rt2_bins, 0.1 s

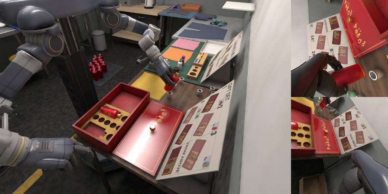R 425 -479 202, 0 0 -100, 65 76 0, 96, tips 15 -12 123, 23 106 124, 6 106 125, -10 40 66, -21 39 60. L 518 117 152, 60 36 -71, -47 88 5, 43, tips 16 -18 124, 24 -75 125, 7 -77 125, -10 -42 56, -22 -42 51. Base. Camera 715 -550 631, -35 66 -66, 88 47 0

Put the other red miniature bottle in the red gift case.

0 128 128 128 128 128 128 0 128 128 128 128 128 128 128 128 128 128 128 128 128 128 128 118 111 130 121 139 122 180 128 128 128 128 128 128 128 128 128 128 128 128 128 128 128 128 128 128
